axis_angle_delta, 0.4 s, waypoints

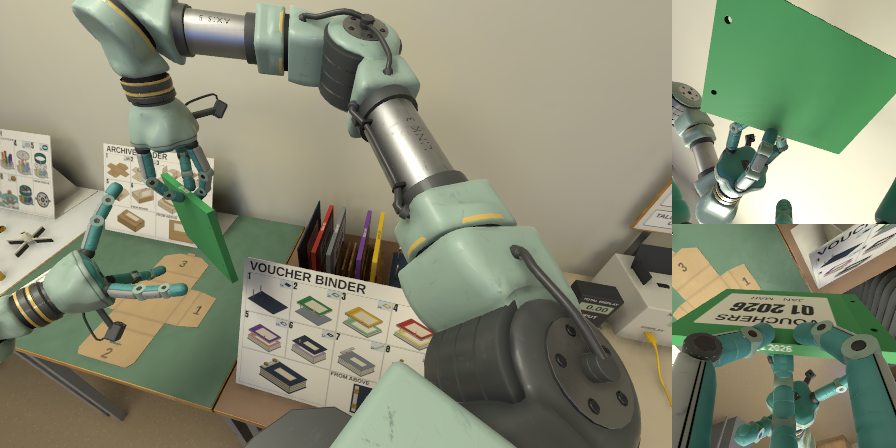R 550 -221 435, 0 0 -100, -82 57 0, 18, tips 0 -18 146, 15 9 147, -14 7 146. L 540 -145 365, -8 -100 0, 50 -4 -87, 142, tips 0 109 127, 95 -55 129, -95 -55 129. Base. Head -49 40. Camera 84 -65 723, 50 -57 -65, -75 -66 0

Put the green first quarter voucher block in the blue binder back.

right position: 0.0 0.0 0.2; rotation: -0.78 0.61 -0.11 0.2; gripper: 0.4; thumb: 0.0 0.2 -0.1; index: -0.5 0.1 -0.1; middle: 0.8 -0.4 -0.4
left position: -0.6 -3.9 -0.4; rotation: 0.00 1.00 -0.08 5.1; thumb: 0.0 0.0 0.0; index: 0.0 0.0 0.0; middle: 0.0 0.0 0.0
base: 0.0 0.0 0.0
